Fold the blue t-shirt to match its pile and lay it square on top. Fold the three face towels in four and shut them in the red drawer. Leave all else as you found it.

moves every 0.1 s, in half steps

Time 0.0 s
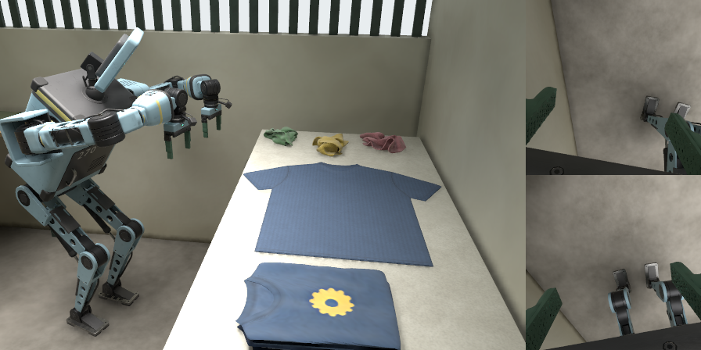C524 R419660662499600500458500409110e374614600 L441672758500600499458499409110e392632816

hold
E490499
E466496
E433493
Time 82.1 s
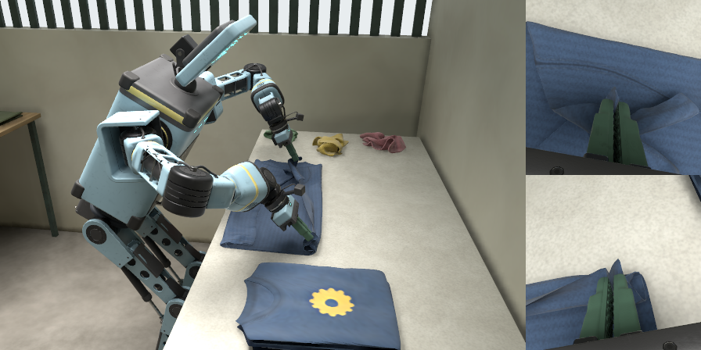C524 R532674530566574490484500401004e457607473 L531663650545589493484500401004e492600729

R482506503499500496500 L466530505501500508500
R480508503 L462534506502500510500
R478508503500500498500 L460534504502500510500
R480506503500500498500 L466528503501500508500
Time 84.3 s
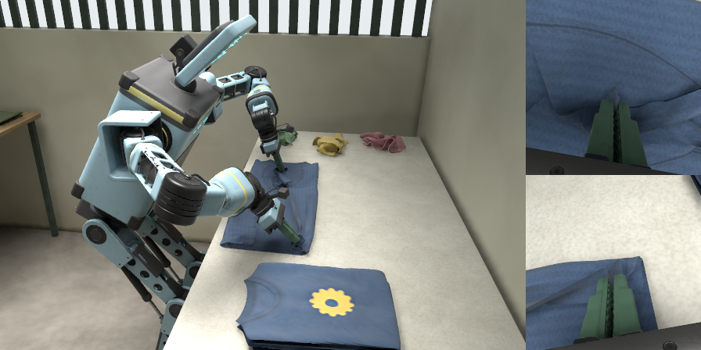C524 R524676531569572489484500401004e453611471 L518674652534594495484500401004e492603730

hold
R500500500500500500526 L500500500500500500540
L500500500500500500540
L500500500500500500540
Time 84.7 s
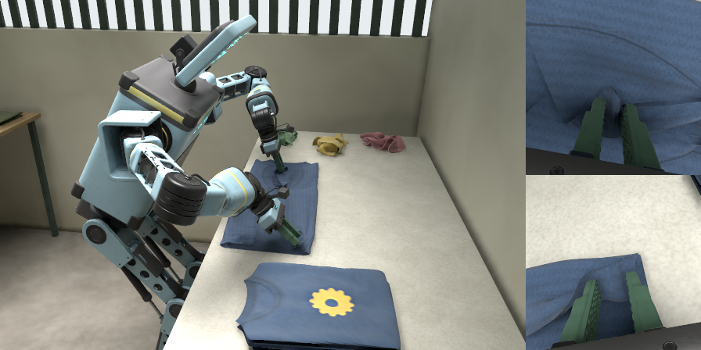C524 R524676531569572489484500401030e453611471 L518674652534594495484500401026e492603730

L500500500500500500532
hold
hold
hold
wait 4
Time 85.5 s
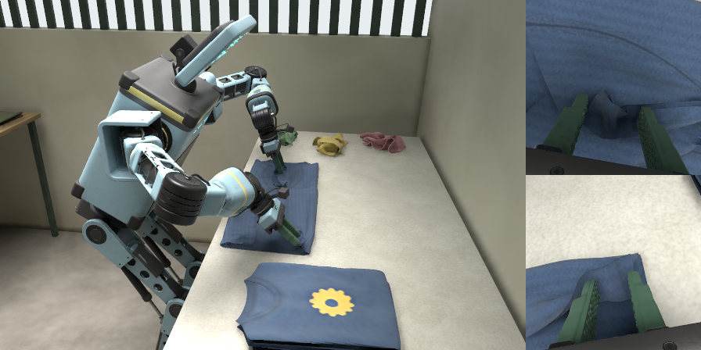C524 R524676531569572489484500401030e453611471 L518674652534594495484500401050e492603730

R500492500501500506500e505484503 L500492500501500504500
R498484500502500514500 L500486500501500506500
R498480500503498518500 L500482500501500508500
R500480500503500520500 L500482500501500508500
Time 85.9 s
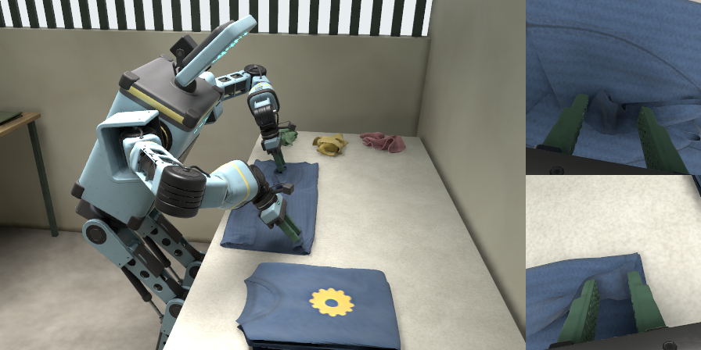C524 R523673531563577491485500401030e453607472 L518671652530595495484500401050e492602730

R502482498504500524500 L502482500502498510500
R502484500504500528500 L502482500502498512500
R506488499505500532500 L504482499500494514500
R508492499504500536500 L508486499501490516500
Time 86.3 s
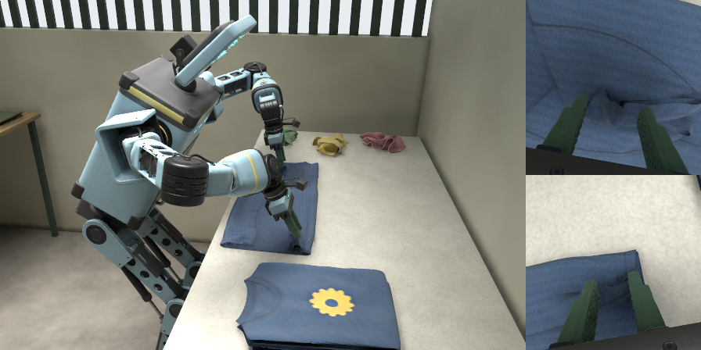C524 R524670531546589493485500401030e455601473 L518667652522597497487500401050e492599729

R512496500506500536500 L514490496501488518500
R516496499506500536500 L517490493503488518500
R518498497505500534500 L519490495503490516500
R520498499505500530500e537488529 L521494495500490514500e511496490
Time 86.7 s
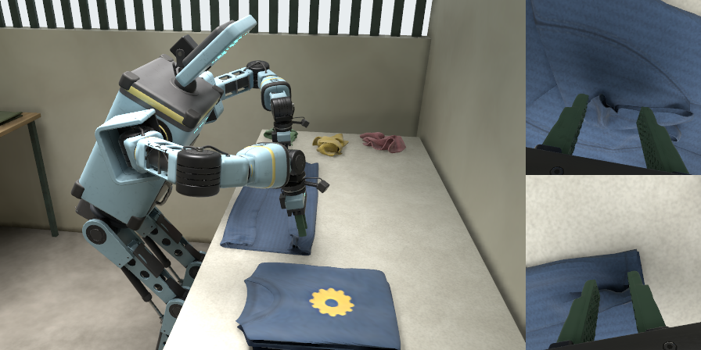C524 R528669530518598497485500401030e462598478 L522664650508600499496500400050e495596725

R520498499504500526500 L519496493500492512500e515500481
R518498499503500522500 L517498493502492510500
R518500497503500518500 L517498493501494508500
R514502498503500516500 L514502496501496506500
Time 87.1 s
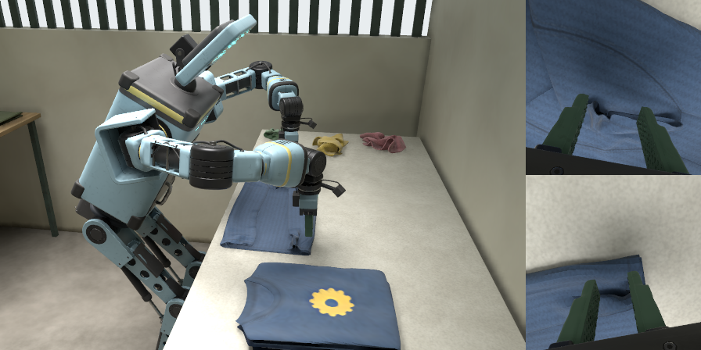C524 R531669530504600500485500401030e469597484 L525664649501600500501500400050e498596721

L508500499
R502500500 L502500500500498502500
hold
hold
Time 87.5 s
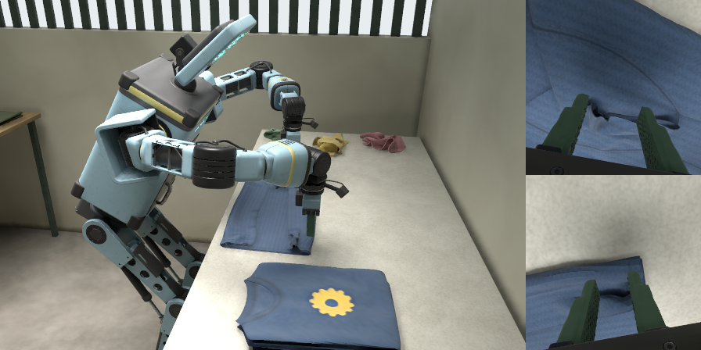C524 R532669530501600500485500401030e471597485 L527664648500600500502500400050e499596720

hold
hold
R498508498500500500496 L502510498500500498497
R495516497 L506522497500500500497
R493520497 L505526495500498500500
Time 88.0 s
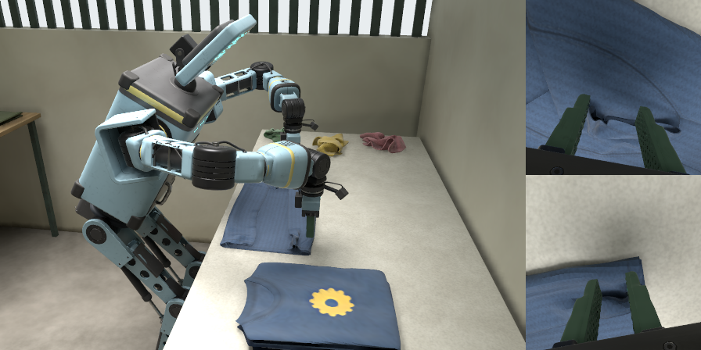C524 R532671530501600500485500401026e470598485 L527666648500600500502500400047e500597719

R493520497 L505526495
R491520495 L503526495
R489520496 L503526495500498500500
R489518498 L503524493
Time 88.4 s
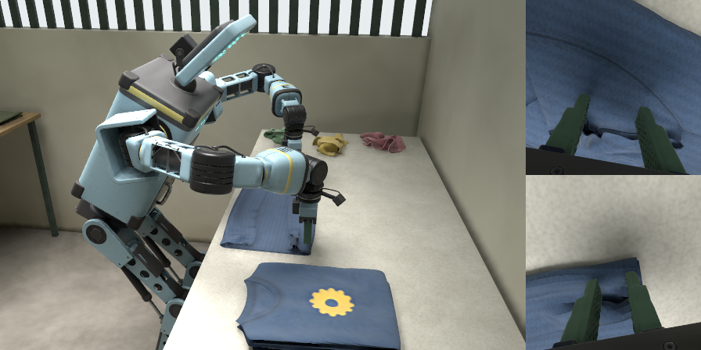C524 R530675529501600500485500401026e469600484 L528672647500600500504500400047e501599718

R488518500 L501520494500498500500
R486514500 L495514495
R482510501 L489508496500498500500
R478506503 L475502498e495506509
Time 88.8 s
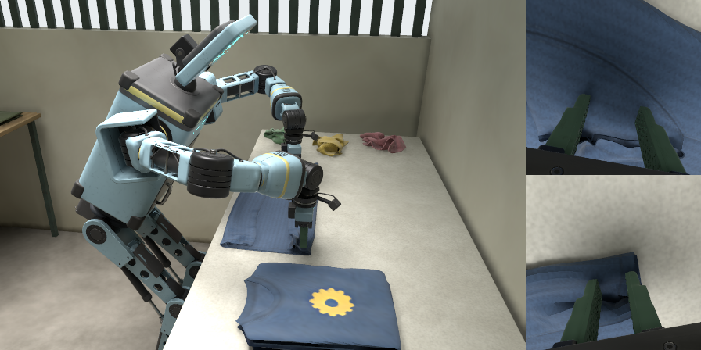C524 R527678529501600500485500401026e468602482 L527675646500600500505500400047e502600717

R474504504 L462500500e492508513
R472504504 L452502502498500500500
R470504505 L447502500498500502500
R468504505 L449502500501500504500
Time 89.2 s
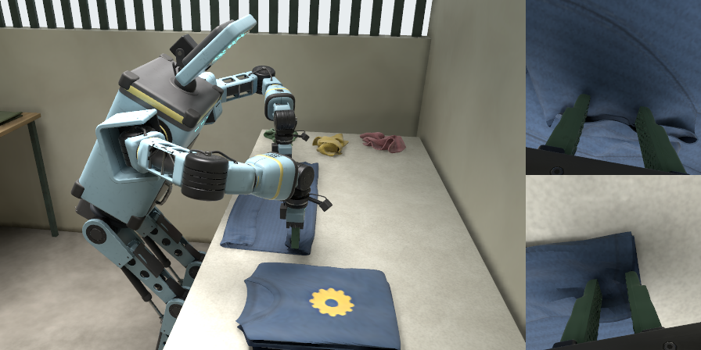C524 R522679530501600500485500401026e465602480 L519675646500600500505500400047e500601719

R468504505 L454504501501500508500
R469504507 L454504501502500510500
R467502507 L453504499502500510500
R465502508 L451506500502500510500e500506502
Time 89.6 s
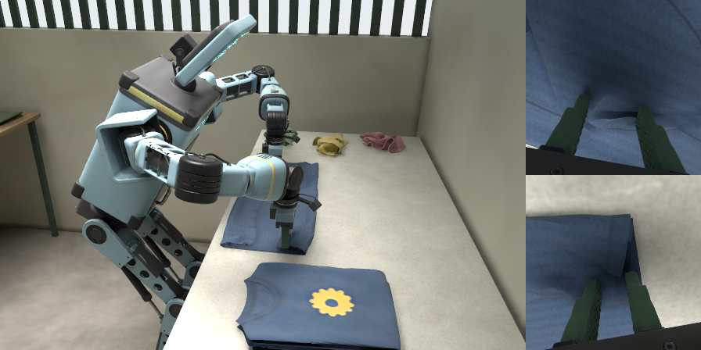C524 R514680531501600500485500401026e462602477 L507676646493600501505501400047e500601720

R465502508e491494493 L449506500501500508500e498510502
R468502505 L458504503501500508500e498510502
R476498504 L468502501501500508500
R484498503500500502500 L480500501501500508500
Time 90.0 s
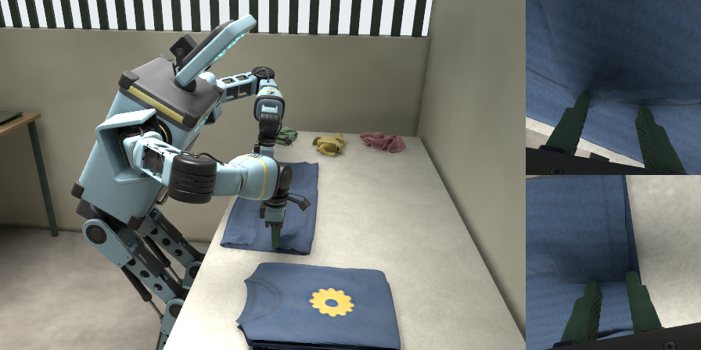C524 R507680532501600500485500401026e459601476 L498677647488599502505503400047e500602720

R492492501 L492492499
R496482503 L498484500501500504500
R496476503 L498480500
R498474500 L500478500
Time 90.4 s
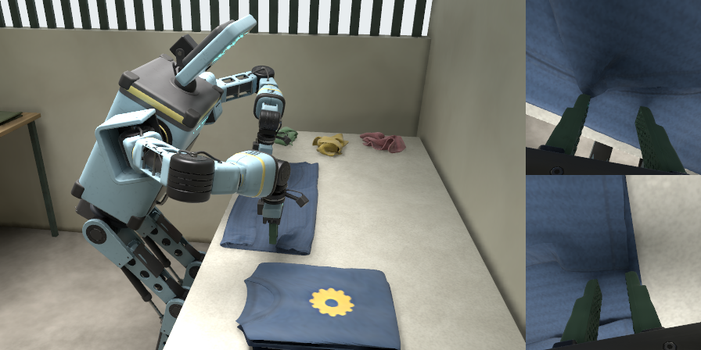C524 R506676533500600500485500401026e458600475 L497674647485599503505504400047e500601720

R498474498 L498478500498500502500
R498474500 L498478500
R500476500 L500478500500500502500
R500484500 L500486500
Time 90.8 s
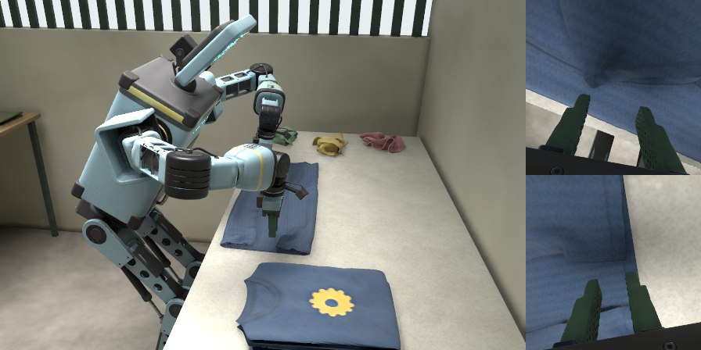C524 R506671533500600500485500401026e457598475 L496669647483599502505503400047e499598721

L500496500
hold
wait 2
R500500500
R502492500e500508498 L500492500e499474494
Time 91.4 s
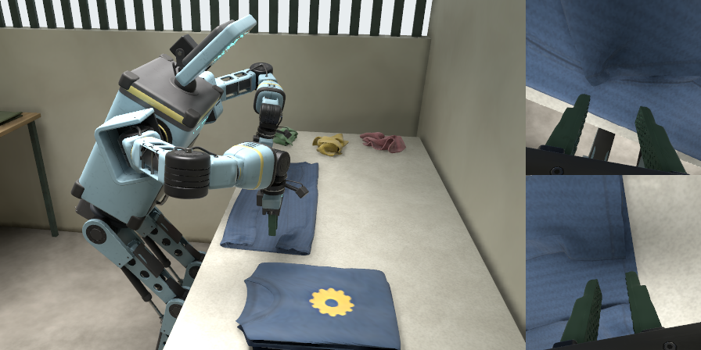C524 R506670533500600500485500401026e457598475 L496669647483599502505503400047e499598721

R502478500e495512497 L502480500e496434488
R502464500500500498500e493506495 L502464500e493410483
R500454498e491494497 L500454500e491402481
R502444498e492482499 L500444500e487398480
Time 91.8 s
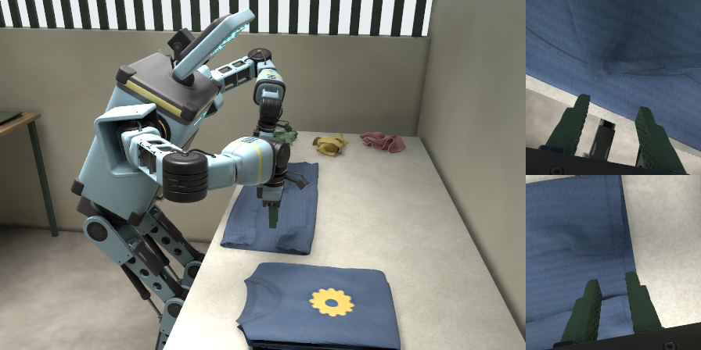C524 R506664533501600500485500401026e455598474 L497663647483599502505503400047e497581718

R500450500e494478501 L500450500500500500500e487412484
R500456500500500498500e494476503 L500456500500500498500e488426486
R500458500e494474503 L500458500e488432488
R500460500e495474505 L500458500e488438488
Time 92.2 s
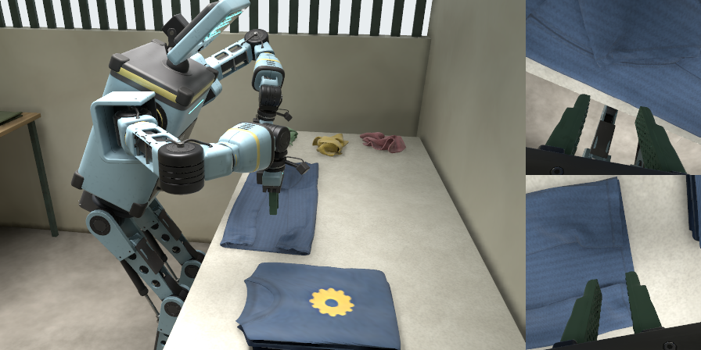C524 R506652532502600500485500401026e454593474 L497651647485599502505503400047e494563715

R500462500e495472507 L500462500e490442487
R502460500e493468507 L500462500e490438485
R500458500e491464507 L500460500e485434484
R500460500e491466507 L500460500e485438484
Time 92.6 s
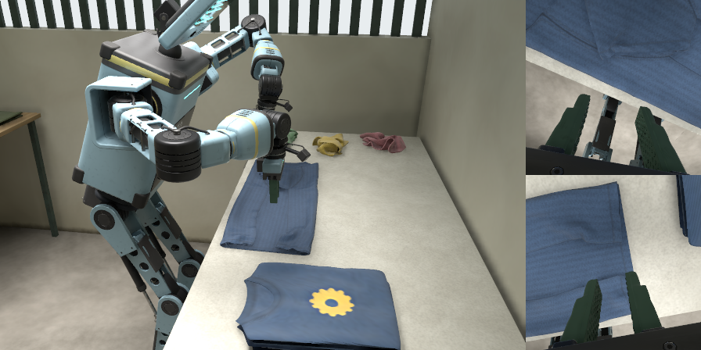C524 R506643532502600500485500401026e452586476 L497642647485599502506503400047e491549712

R500464500e489468510 L500462500e484442486
R500458500500500498500e488466512 L500458502e481438483
R498462500e486466512 L498462502e479440481
R498472500500500502500e486474516 L498470500e481450481
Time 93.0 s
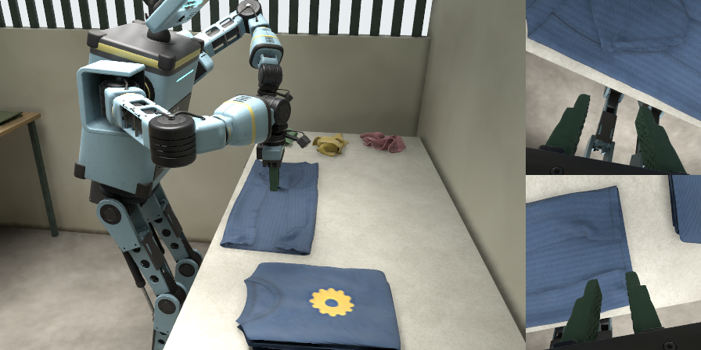C524 R506635532503600500485500401026e450579478 L497634647485599502506503400047e487536708

R498482500e487476520 L498480500500500502500e482458478
R498494500500500502500e488490516 Le489476481
R498510500501500504500e497510509 L498504500501502504500
L498506500
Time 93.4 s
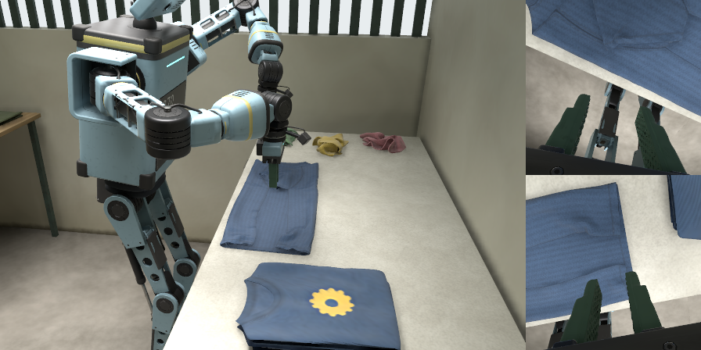C524 R506632533501600500485500401026e448577481 L497631647483599503506504400047e485531704

hold
L502492500
hold
L500498502
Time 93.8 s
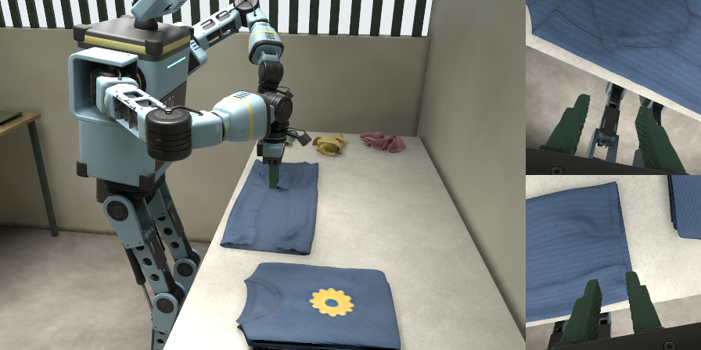C524 R506633533500600500485500401026e448577481 L496632647482598503505504400047e485532705

L505496507
L509494519501500496500
L515490532503500493500
L519486546505502493500
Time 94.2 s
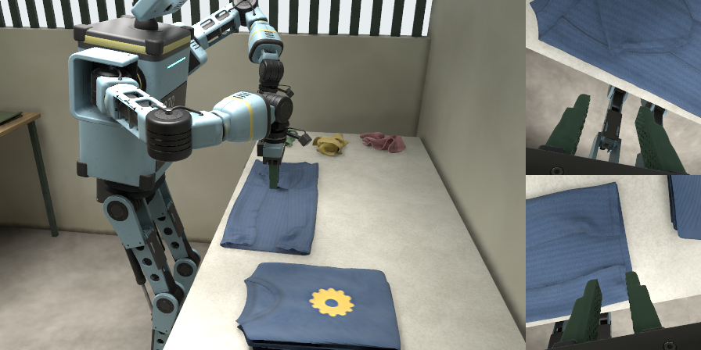C524 R506633532500600500485500401026e448577481 L498631651485599504505504400047e484531707

L524482559505502493500
L525480571505502493500e464484540
L525478583507504491500
L523478592509504491500
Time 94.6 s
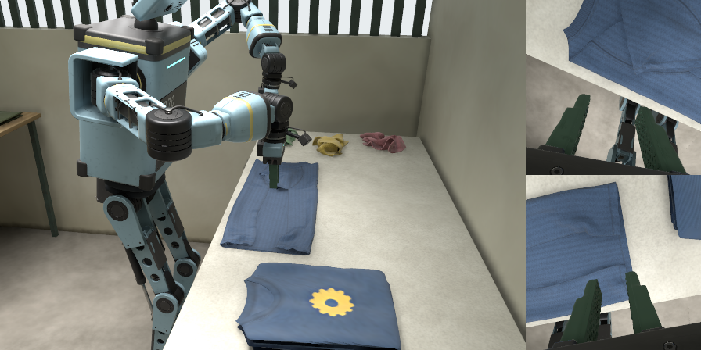C524 R506633533500600500485500401026e448577481 L504626666491599508503508400047e476528717

L516478599509504493500
L508480602507506493500
L500484603505508495500e433510563
L492492601506508497500
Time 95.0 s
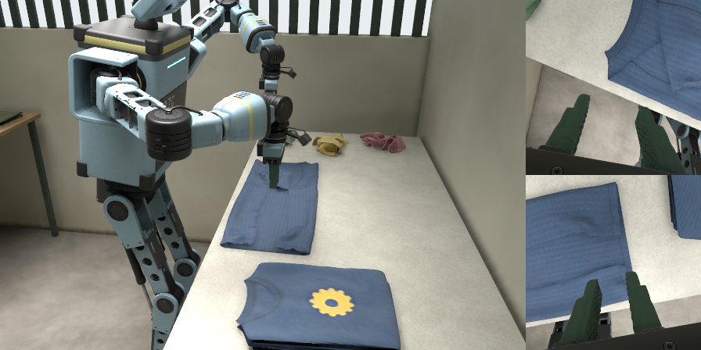C524 R506633533500600500485500401026e448577481 L506622688496599512499512401047e463530731

L484500594504510497500
L479508584502512500500
L473518571501516504500e438556556
L469528558499520504500e441568552
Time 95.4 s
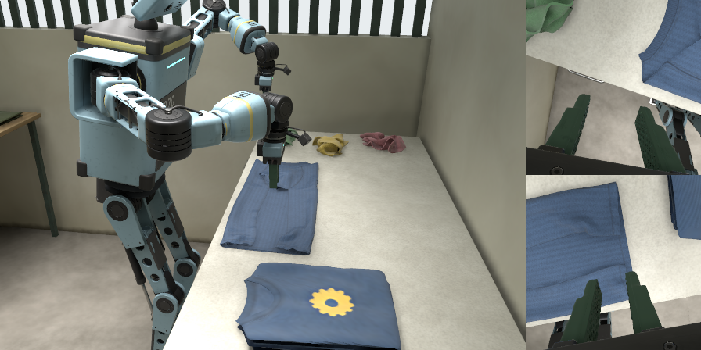C524 R506633533500600500485500401026e448577481 L502624706498599513490513401047e448539744

L470538539495522505500e448578545
L473542522493526505500e461580533
L474550504493530507500e473590522
L482548487493534505500e485594519
